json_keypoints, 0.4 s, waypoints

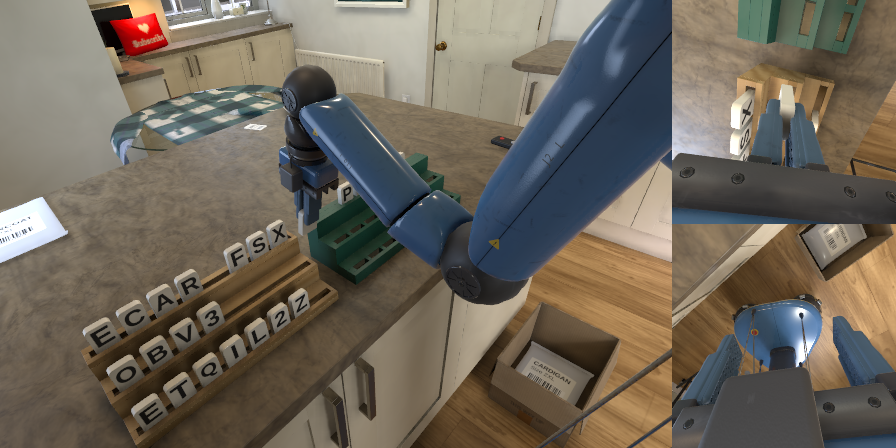R 446 -121 115, 4 1 -100, 0 -100 -1, 94. L 481 409 175, 17 9 -98, -88 -43 -19, 11. Base. Camera -85 509 549, 79 -21 -57, -31 -95 -8
{"right": {"points": [440.8, -122.0, 235.3, 446.0, -63.7, 116.1, 446.0, -177.6, 114.7]}, "left": {"points": [460.2, 397.8, 293.0, 467.1, 402.5, 172.3, 494.3, 415.7, 178.3]}, "base": [0.0, 0.0, 0.000]}

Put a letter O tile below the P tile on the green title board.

{"right": {"points": [440.7, -121.9, 235.4, 445.9, -63.4, 116.2, 445.9, -177.4, 114.8]}, "left": {"points": [501.4, 328.2, 282.8, 509.3, 332.4, 162.8, 527.1, 341.0, 165.9]}, "base": [-0.1, 0.0, 0.000]}
